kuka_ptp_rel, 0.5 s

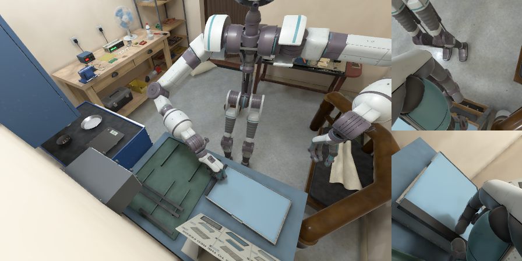R joints 53 44 -76 104 57 -27 -17, 595 -11 42, 27 18 -95, 30 92 26, 1, tips 24 42 134, 27 72 136, 9 56 78. L joints 83 88 -91 124 91 -77 -108, 414 464 209, 39 24 -89, 69 56 46, 25, tips 21 -35 153, 30 -81 155, 6 -81 155. Torso joints 565. Base. Camera 1038 142 992, -59 -33 -74, -38 92 -10

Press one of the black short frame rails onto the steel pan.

R: PTP_REL {A1 1.80, A2 -2.96, A3 -0.15, A4 -0.10, A5 -5.01, A6 -10.13, A7 4.33}
R: GRIP(0.3)
L: PTP_REL {A1 0.00, A2 -0.08, A3 0.00, A4 -0.12, A5 0.03, A6 -0.01, A7 -0.05}
L: GRIP(25.0)
